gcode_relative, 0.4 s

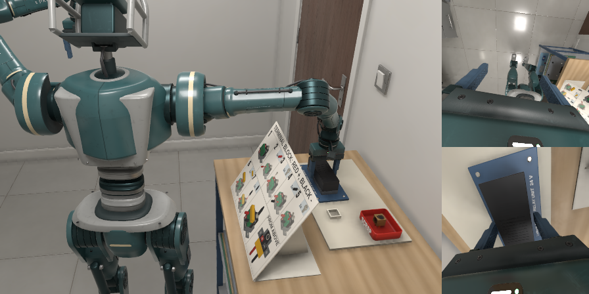R 213 -654 53, 2 0 -100, -15 99 0, 74. L 376 179 433, 0 0 -100, 0 -100 0, 110. Base. Camera -951 -313 887, 85 2 -53, 2 -100 0

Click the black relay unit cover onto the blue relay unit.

T1 G91 G1 X0.1 Y-0.2 Z38.2 A-0.1 B0.5 C0.0 S81.4
